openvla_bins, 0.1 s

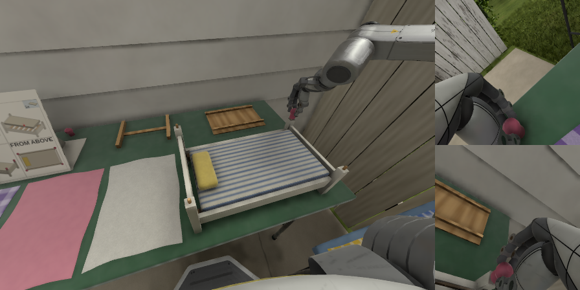R 297 -132 592, 4 69 72, -2 -72 69, 18, tips 16 32 133, 29 65 135, 7 68 135, -11 61 132. L -944 331 335, 0 69 72, 99 -8 8, 20, tips 15 -30 134, 25 -66 135, 7 -66 136, -11 -61 131. Base. Head -12 46. Camera 507, 0 -69 -72

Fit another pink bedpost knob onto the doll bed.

128 129 129 128 128 128 7 128 128 128 128 128 128 128 128 128 128 128 128 128 128 128 128 128 128 12 128 128 128 128 128 128 128 128 128 128 128 128 128 128 128 128 128
